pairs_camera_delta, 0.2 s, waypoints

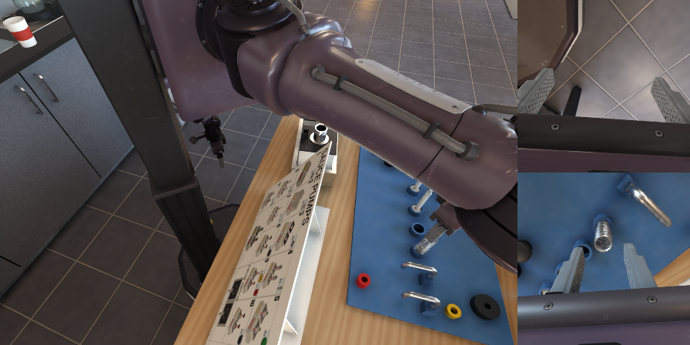R 398 129 609, 3 62 78, -88 39 -28, 44. L -185 -73 1260, 3 62 78, -36 -72 59, 110. Base. Camera 1478, -3 -62 -78

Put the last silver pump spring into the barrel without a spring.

R: position x=+1 y=+5 z=+8 rotation rx=-0.1 ry=+0.0 rz=+0.0 | L: position x=+0 y=+0 z=+0 rotation rx=+0.0 ry=+0.1 rz=+0.0 | base forward=+0 left=+0 turn_left=+0.0
